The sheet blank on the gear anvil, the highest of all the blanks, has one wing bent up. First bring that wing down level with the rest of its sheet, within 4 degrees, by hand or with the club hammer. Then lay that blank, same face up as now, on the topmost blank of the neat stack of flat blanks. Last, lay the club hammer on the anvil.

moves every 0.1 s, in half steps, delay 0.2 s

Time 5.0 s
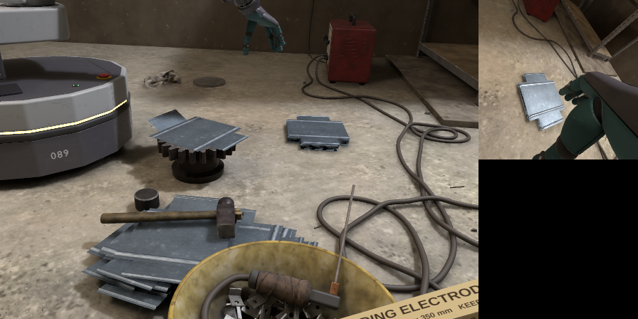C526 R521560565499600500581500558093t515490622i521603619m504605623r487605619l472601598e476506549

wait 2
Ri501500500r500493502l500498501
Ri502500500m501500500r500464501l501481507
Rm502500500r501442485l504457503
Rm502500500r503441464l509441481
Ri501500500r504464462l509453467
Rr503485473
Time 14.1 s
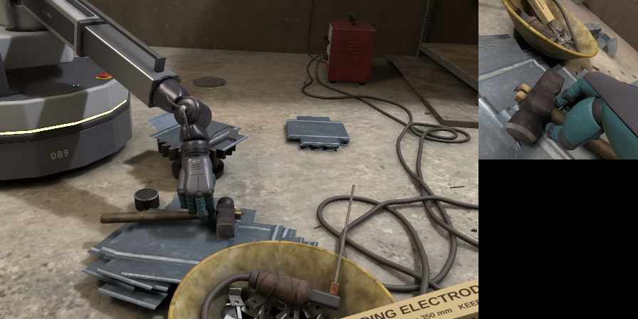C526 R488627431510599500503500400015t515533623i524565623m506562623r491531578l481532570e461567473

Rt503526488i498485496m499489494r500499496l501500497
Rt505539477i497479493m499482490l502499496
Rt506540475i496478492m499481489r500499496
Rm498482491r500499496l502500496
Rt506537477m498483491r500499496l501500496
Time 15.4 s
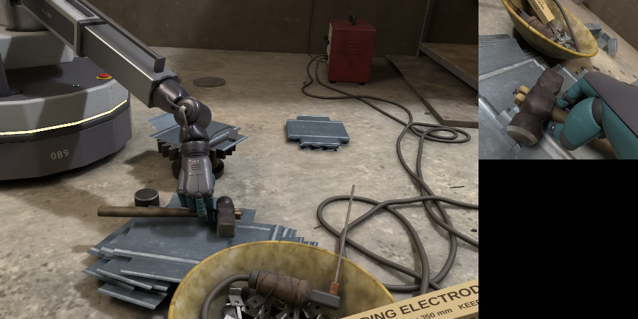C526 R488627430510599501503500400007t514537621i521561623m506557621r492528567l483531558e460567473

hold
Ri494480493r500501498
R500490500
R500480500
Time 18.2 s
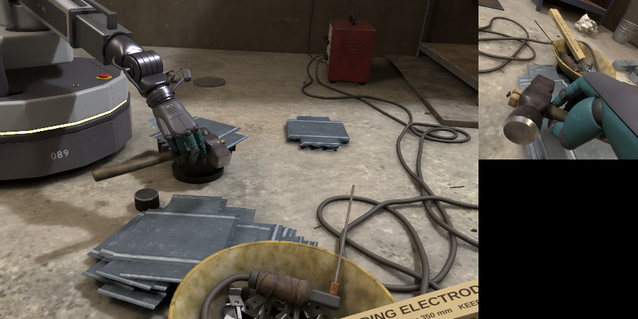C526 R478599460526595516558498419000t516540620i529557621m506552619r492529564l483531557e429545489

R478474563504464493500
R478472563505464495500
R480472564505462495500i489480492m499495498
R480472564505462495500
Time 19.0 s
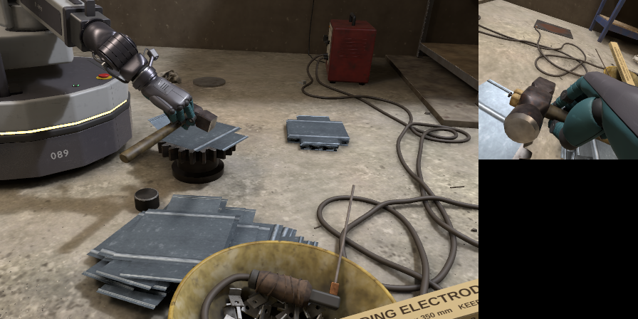C526 R469590487518593532592496461001t515540620i524559622m506553620r492529563l483531556e416539496

R478472565507460496500
R480474564508460498500
R482474564508462498500
R482472564508462498500
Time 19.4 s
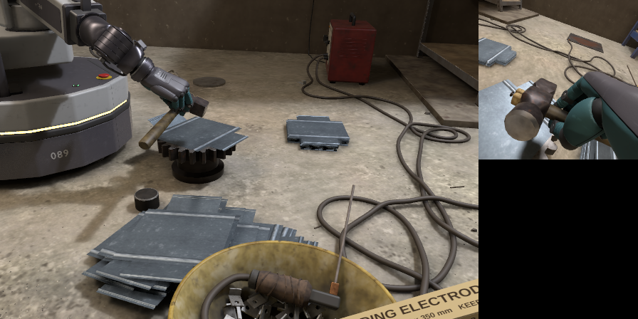C526 R465586499511592538599495484001t515540620i524559622m506552620r492529563l483531556e415536499

R481472566508462498500
R481474566508462500500
R481474566510462500500
R483474566510462500500t508534479i496476490m499496499
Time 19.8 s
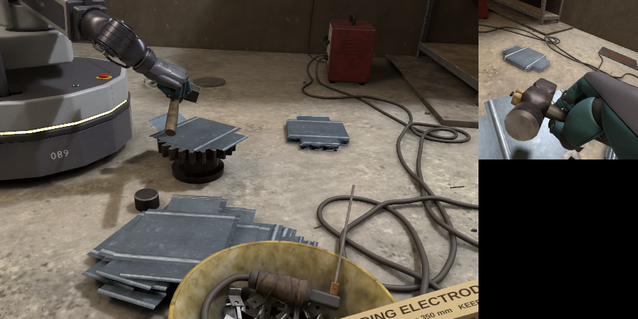C526 R460581515499590543599494515001t515540620i524559622m506552620r492529563l483531556e416533503

R482474564509462502500
R483472566509460502500
R482474564509462502500
R489480542506476501500
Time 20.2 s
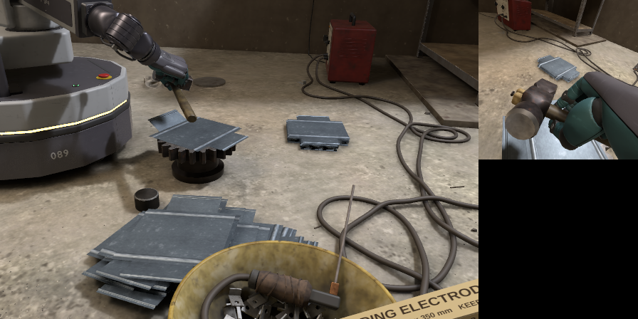C526 R456577529486588545591494541001t515540619i522560622m505553620r492529563l483531556e420531508

R495488515504490501500
hold
hold
hold
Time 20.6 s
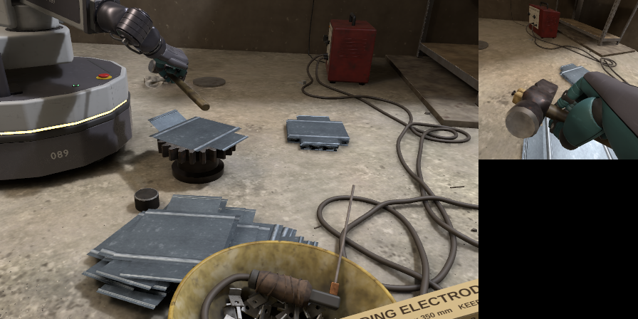C526 R454575534481588544586493551001t515540619i522560622m505553620r492529563l483531556e422530510

Rt508532480i497474489m500496497
R502494501502500501500
R502496501
R502496501
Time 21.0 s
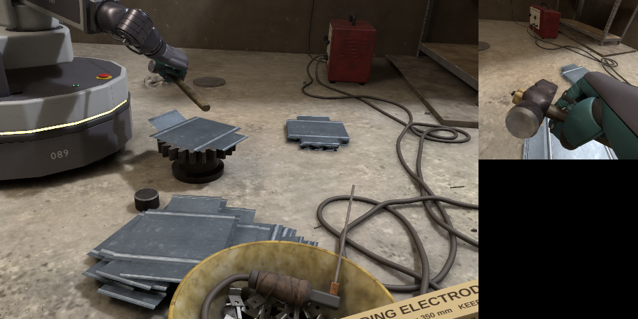C526 R454576535480587545586493551001t515540619i523559622m505552620r492529563l483531556e422530510

hold
hold
R484600502507490488500
R468706503512480474500
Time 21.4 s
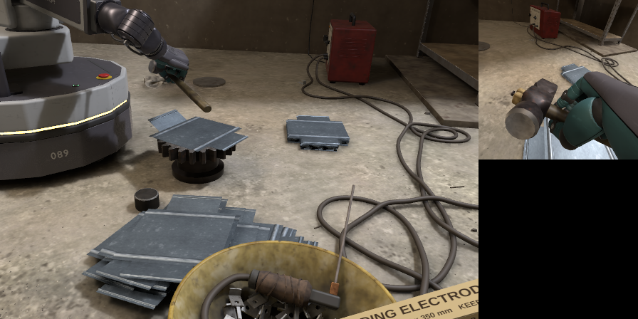C526 R454576535480587545586493551001t515540619i523559622m505552620r492529563l483531556e422530510

R466704506510482473500t506531481m500497499
R482602502505490485500t506532479i497481493m500490493
R492518500
R502496501505502505500
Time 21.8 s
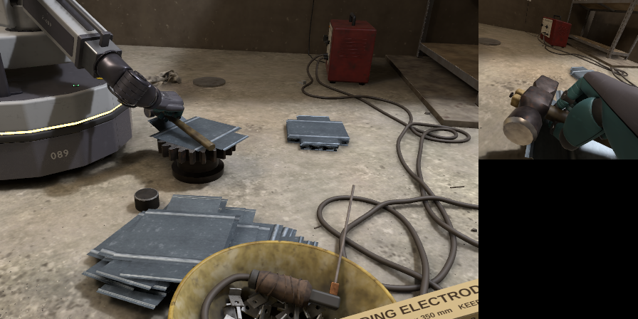C526 R450607536492587548576474559000t515540619i522557622m505549618r492529562l483531556e418560507

R502498500504500501500
hold
hold
hold
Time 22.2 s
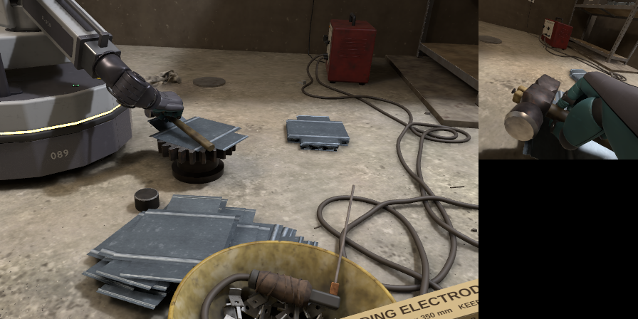C526 R450607536493587548576474560000t515541619i521559622m504549617r492529562l483531556e418560507

R500468500501502504500
R504434499501504506500
R514406499499510513500
R522394497494516518500
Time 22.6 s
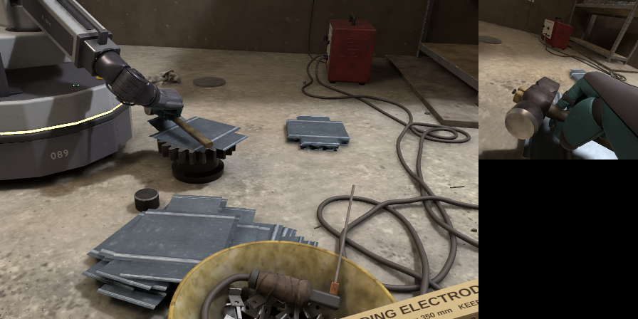C526 R450601536492587548577475559000t515541619i521559622m504549617r492529562l483531556e417555507

R524392496497516521500
R523400494501512520500
R516436496501506514500
hold
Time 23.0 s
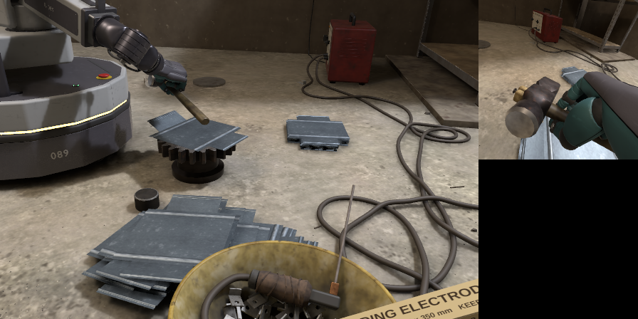C526 R455578534484587546586490551000t515541619i521559622m504549617r492529562l483531556e421535509

hold
hold
R480602501505482485500
R458710504506466472500
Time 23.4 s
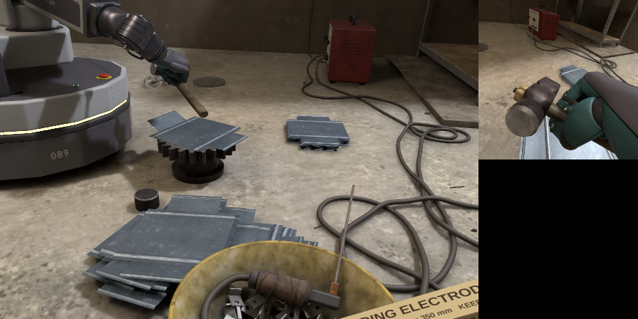C526 R455578535483587546586491550000t515541619i521560622m504549617r492529562l483531556e422533509

R458692506505472476500t504528483i499478492m501494497
R480580503501486487500t505529481i500479492
R494504499498496500500t506533480
R497468503i495482493
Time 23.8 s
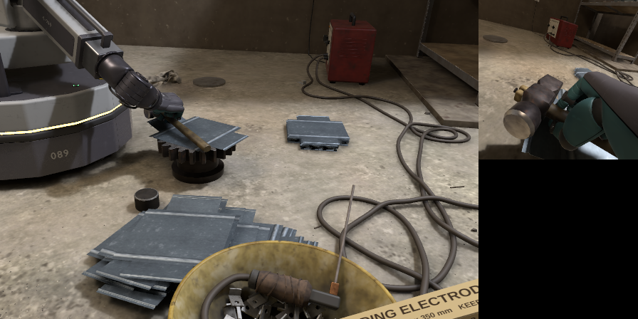C526 R449608535490589545572475564000t517541618i525558622m504547616r493528561l483531556e419560507

R509422502502510510500i493487495r499500501
R528384495497522513500t505533480i493486495m501496497
R535370494497524515500i496482493m501494496
R538374495502518518500
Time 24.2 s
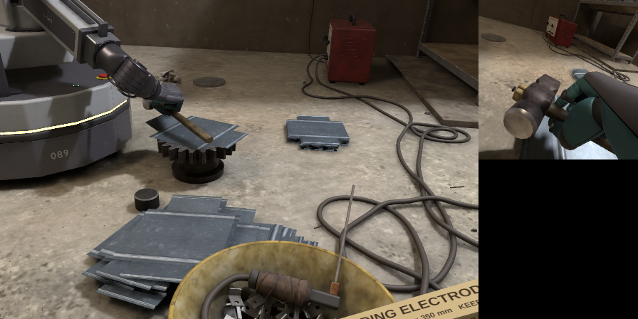C526 R452592535489590543580482557000t517542618i524560622m506548617r492529563l483531557e419548509

R512474497506500507500t504530481i495479492m499493495
R472630503506480490500i493482493m501494496
R450710506508472480500t504528482i496480492m500493495
R464638504505480485500t503528482m499494496
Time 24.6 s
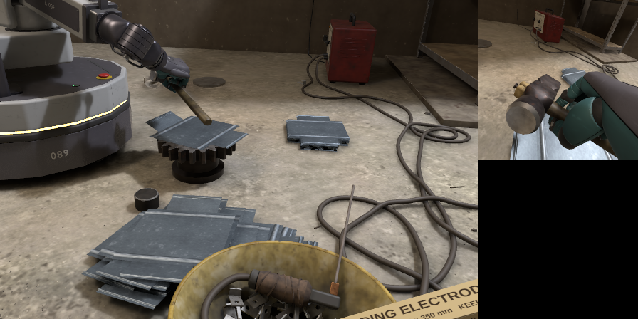C526 R453594535486589545579483558000t518545617i519559622m506548617r492529562l483531556e421547508

R488538501
R497480505501498504500t501530482i495486494m499500500
R503442503504502507500
R518402500500510510500
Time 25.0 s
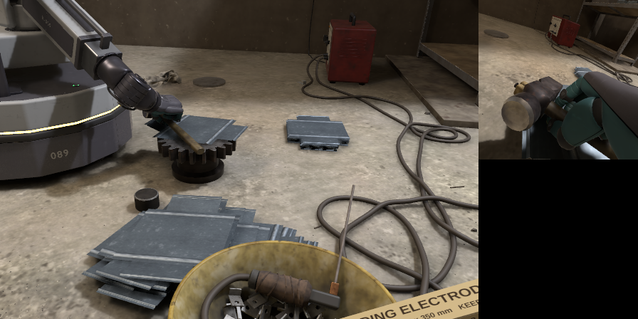C526 R449608535490589544573477564000t520542618i526555621m505544615r493529562l482531557e418560507

R532382495497518513500m500496497
R534376496497520515500
R532388495499516515500
R518430498502508510500
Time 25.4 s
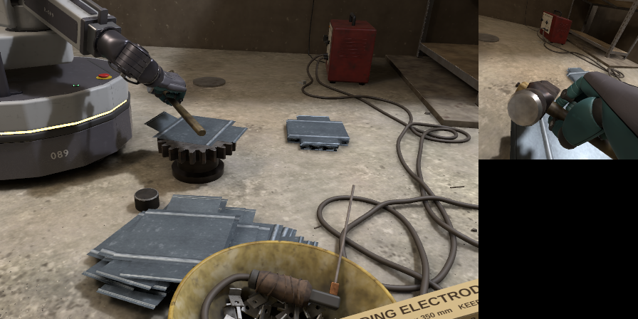C526 R454587535488590543581484557000t519543617i525556621m506547616r492529563l482531557e421540510

R506474499
hold
Rt503528483i495483493m498494495
R503492497500498498500
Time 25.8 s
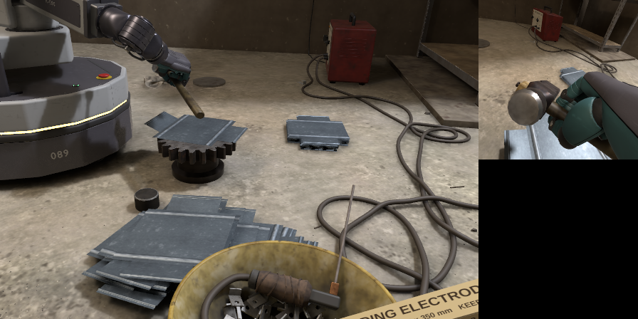C526 R456579534485589543584488554000t519543617i524557621m506547616r492529563l482531557e422533510

R507490488491496490500
R509490479483490481500t503527484i501480493m499493496
R505490478483484479500
R498494484486480483500
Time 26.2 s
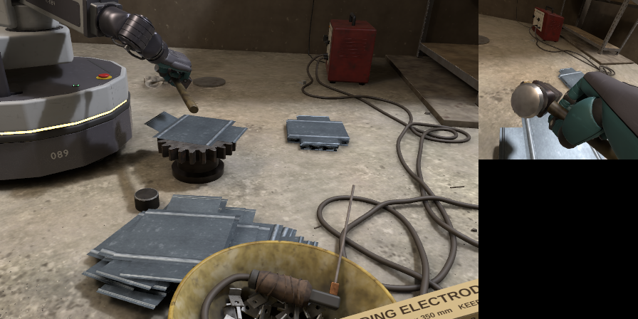C526 R457579532491593537580485558000t519544617i520559622m506547615r492529562l482530556e422532509

R491494488488478484500t503529482i496482493m500495497
R488492491490474486500
R483490496493472487500
R479490499493472489500m500494495
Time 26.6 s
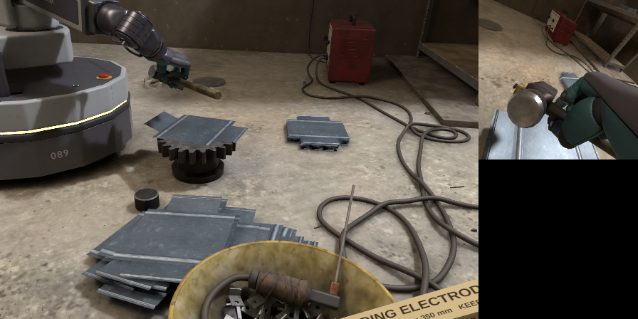C526 R456579528499597525565482574000t519543618i525557622m505546616r492529563l482531557e422531508

R474490504498470492500
R471490507501470496500
R473490506503470497500
R476490504504470499500
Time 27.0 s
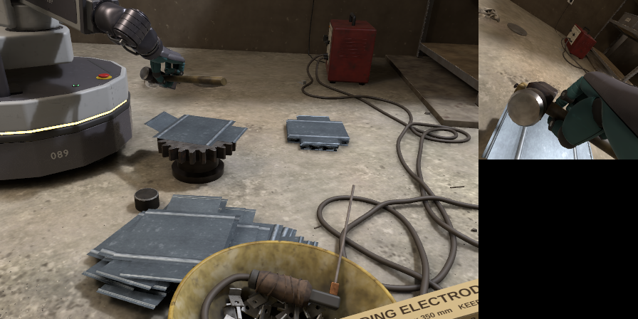C526 R451578529500597523549480585000t519543618i525557622m505546615r492529563l482531557e421530507

R484492500509468502500
R487492497511466504500
R491492496511468504500
R493518496512472505500
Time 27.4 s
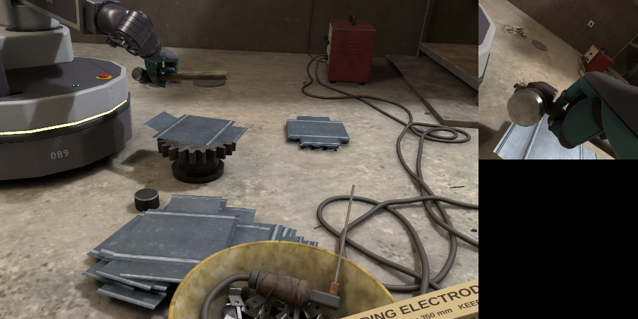C526 R446578529496596527527475593000t519543618i525557622m505546615r492529563l482531557e425531504

R496618493519480520500
R498718490525488535500
R498696492520494530500t502529481m500497498
R497588497508498515500
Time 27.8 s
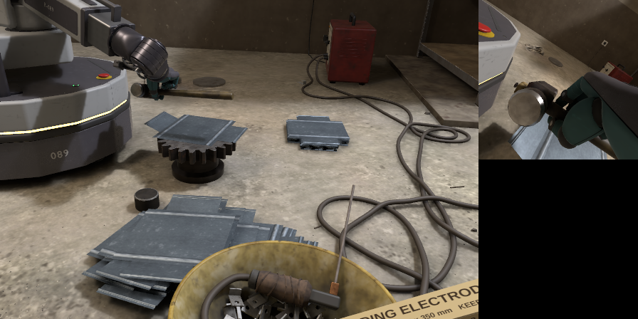C526 R444609529477588540517463591000t518542618i525556622m505546615r493529561l482531557e435558498

R500496500502500501500t502528483m501498499
R500496500
R500500500503500505500
hold
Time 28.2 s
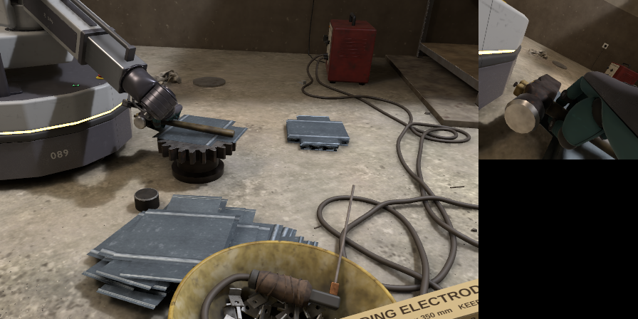C526 R445610528478587543515459590000t519544617i525556621m506546615r493529562l482531557e437567495

R500498500
Ri495484494m499496498
R500478500497502505500
R500448502495504503500
R501414504489504498500
R501394504482502494500t503529482m498495496
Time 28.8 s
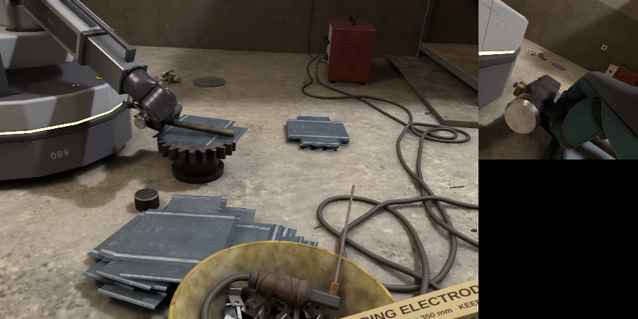C526 R445606528478588542516461590000t519543617i523558622m507547616r492529562l482531557e437563496

R501382504479500491500
R501384506479502491500
R501416506486502493500
R500460502m498494495
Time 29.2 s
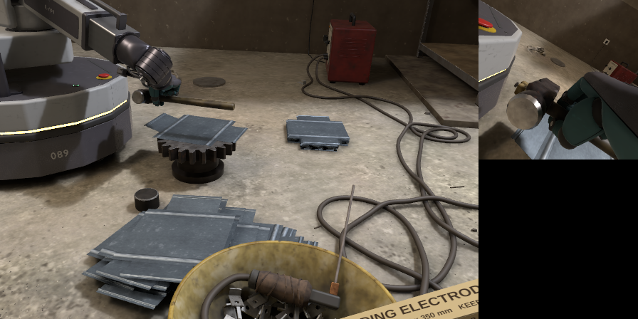C526 R445586528484594531515471595000t519544617i522558622m507547616r492529562l482531557e432538502

hold
R500494500500500502500
R500496500
R504572493504502499500
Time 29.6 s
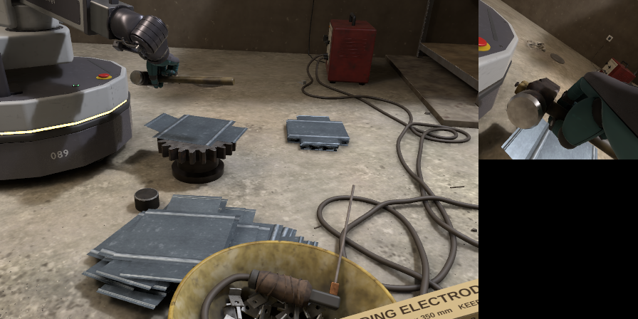C526 R445579529487596527515475596000t519544617i522558622m506547616r492529562l482531557e431533503

R508694484511508493500
R507708486513508493500i498481493m499497498
R501608494
R501500496
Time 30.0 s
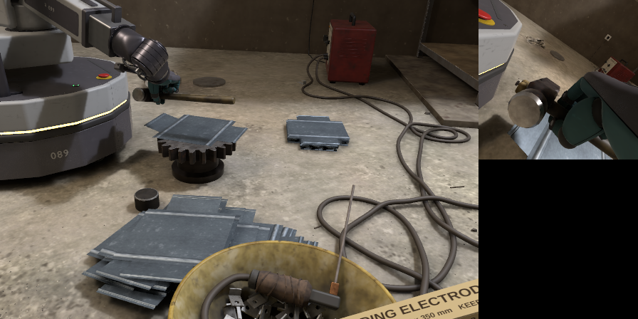C526 R446610527492594534517468593000t518544617i525557622m506547615r493529562l482531557e431561498

R500458500494500501500t502525486i492484494
R500414502
R501380504t503528483i492486495
R503372503t503528482i493484494
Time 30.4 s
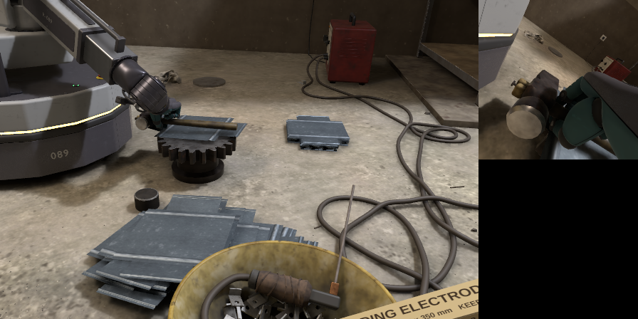C526 R447603527494594533518469593000t518544617i527557622m506547616r492529563l482531557e431555498

R502372501
R500472500
R499648496i498481493m499495497
R497720497t502525484i499480492
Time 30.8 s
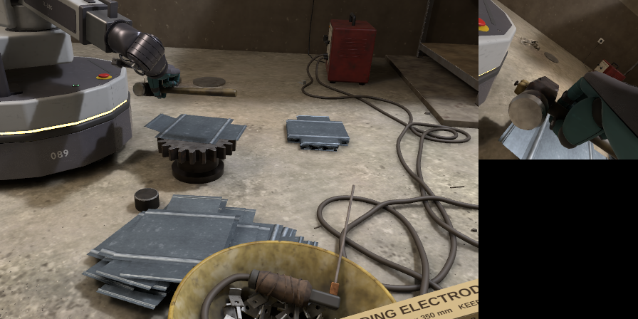C526 R447584527494595532517470594000t518546616i521559622m506548616r492529563l482530557e430539500

R495630497
R497510497
R500466500t503523486m501498500
R500424502
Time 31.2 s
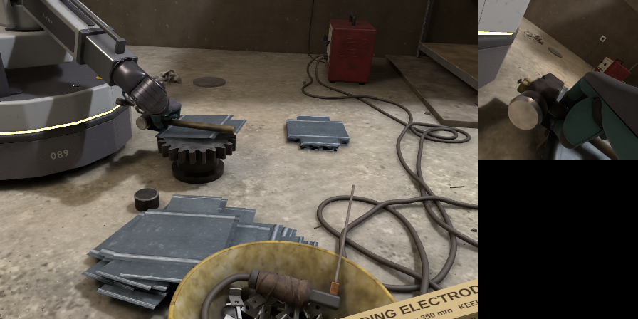C526 R447611527494594534518468593000t517548615i519559622m504546614r492529562l482530556e431562498

R500388502t504525484i501483494m501497499
R502374501m500496498
R503376503
R503400503
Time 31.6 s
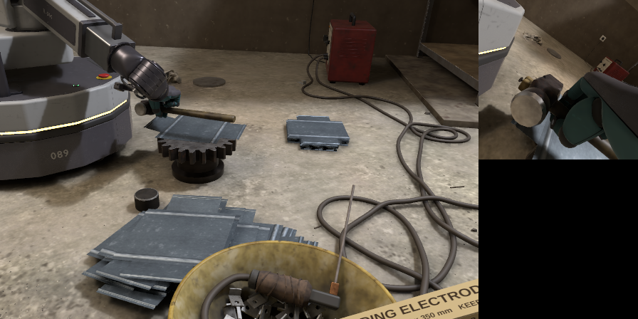C526 R447592527494595532518470594000t518547616i524558622m504547616r492529563l482531557e430545499

R500446502
hold
Ri496481493m501495497
hold
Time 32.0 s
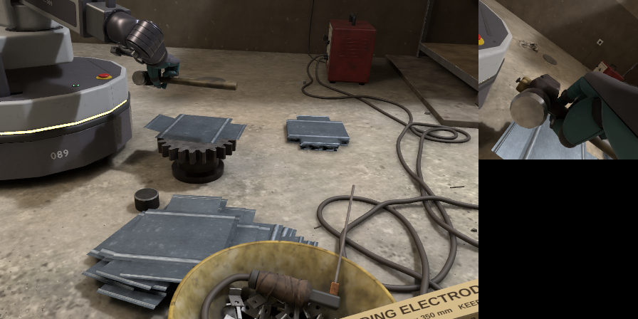C526 R447579527494595532517470594000t518547616i524558622m503547616r492529563l482531557e430535500

R500494490500498500500
R498492474498496492500
R499490461497494488500t504527483i490482493
R498494457495492487500
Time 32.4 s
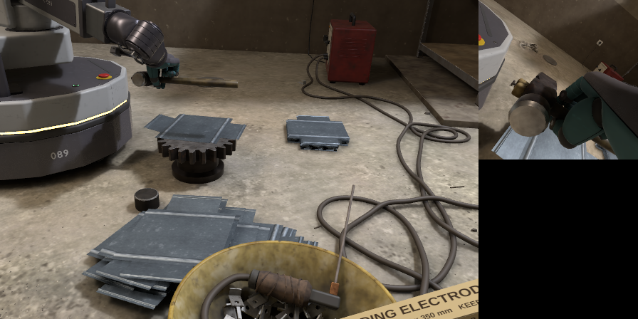C526 R447579526495595532516469594000t518545616i530556621m507547617r492529563l482531557e429535498

R501556479495492489500
R506676527
R508724552
R502640536t503527484i495484494m499496497
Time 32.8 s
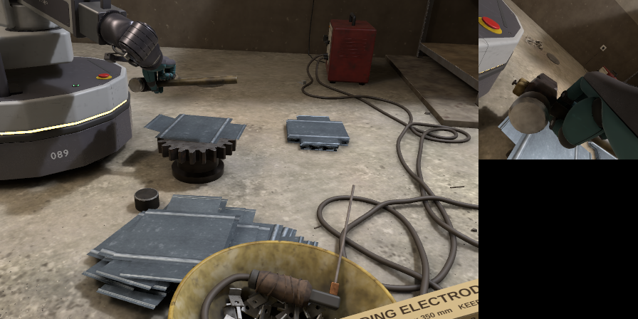C526 R448597522503595530508470595000t518545616i525556622m507547617r492529563l482530557e430549496

R500524510
R497506507503498503500
hold
hold
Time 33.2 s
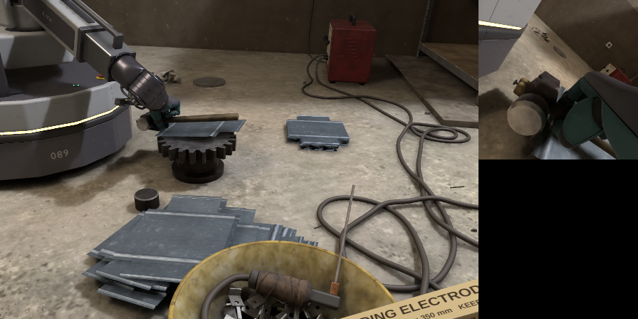C526 R448610526502595531508469595000t518545617i521557621m506546615r492529563l482530556e431561498

hold
hold
hold
R500466500
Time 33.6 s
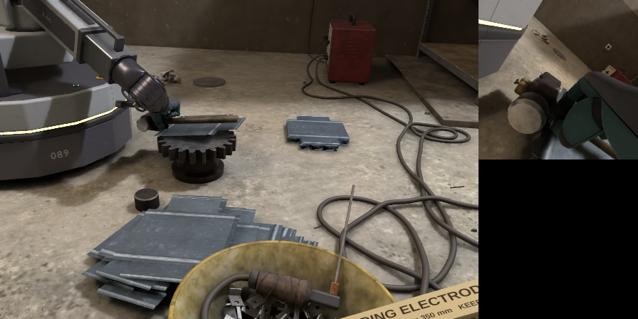C526 R448610526502595532508468594000t518545617i521557621m506546615r492529562l482530556e431561498

R499432496498502500500t502526483i500483493m499496497
R496406482498502499500
R493390469498500499500t502527483i498484494
R491388463498500499500i495488495
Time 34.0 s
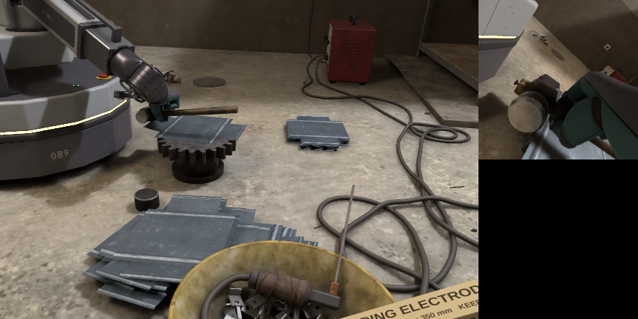C526 R448599525504595531508469595000t518545617i526555621m504546615r492529563l482531557e429551497

R492398467
R495434481i496486494
R501472494
R502492500
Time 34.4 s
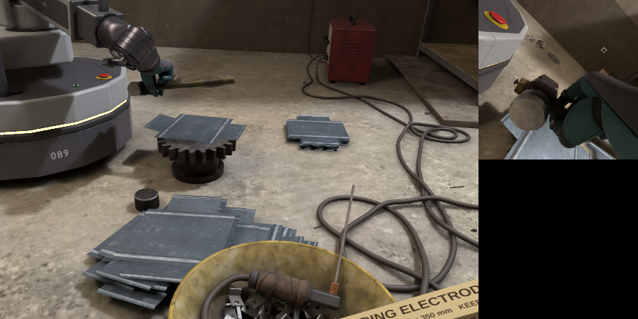C526 R446580518505595530507470595000t518546616i524556621m504546615r492529563l482531557e427535493

hold
R500492500498502500500
R497484507496502491500
R495476514496502482500t501525484i496486495m501494496
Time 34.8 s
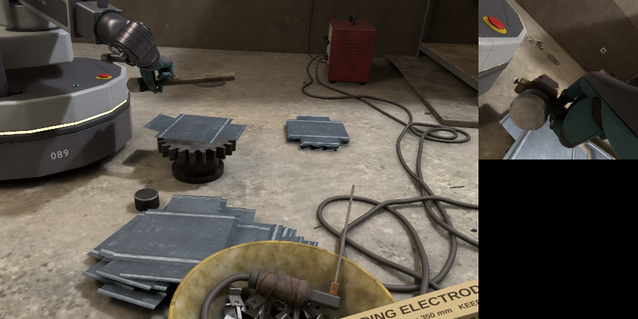C526 R446580518507596529508471595000t518546616i524556621m504546616r492529563l482531557e427534493

R494472518495502479500
R496498519495502479500
R503600528497502486500i498484494m500493495
R511710537
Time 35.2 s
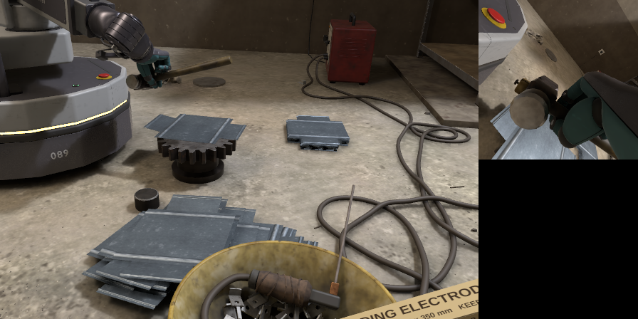C526 R446578521522594525505473596000t518546616i523557622m505547616r492529563l482531557e419532498

R507694531t503526484i497483493m500496497
R499588515
R499494502
R500450498t502524485m499495498
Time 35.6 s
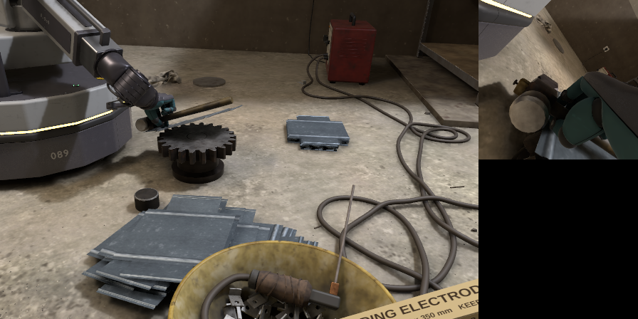C526 R447611527525593526505472596000t518547616i525556621m506547615r492529563l482531557e420559502

R498408492
R493382481
R492376475m498494496
R492370475
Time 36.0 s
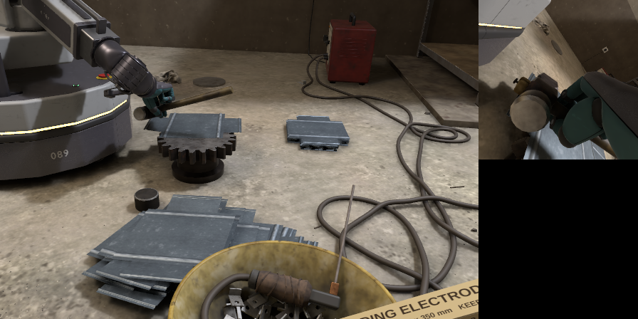C526 R447592525524594524505474596000t519546616i525556621m507547616r492529563l482531557e419546502

R494402483
R498454492
hold
Ri496485494m498493495
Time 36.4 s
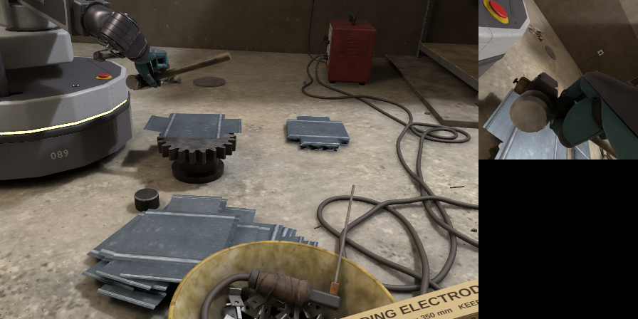C526 R446576521524594525505474596000t519546616i525556621m507547616r492529563l482531557e418530499

hold
R512502524495504505500
R535518560486512511500
R556528581479518515500
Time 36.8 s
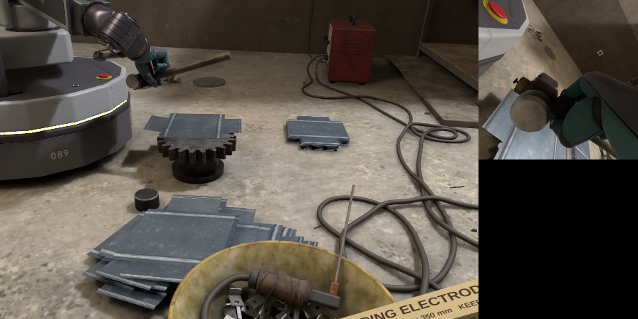C526 R448578525523595521507476597000t519546616i525556621m506547616r492529563l482531557e419531501

R571534582477520516500
R573532583478520513500
R567530591478520513500
R556528598478520513500t502525484m499496498
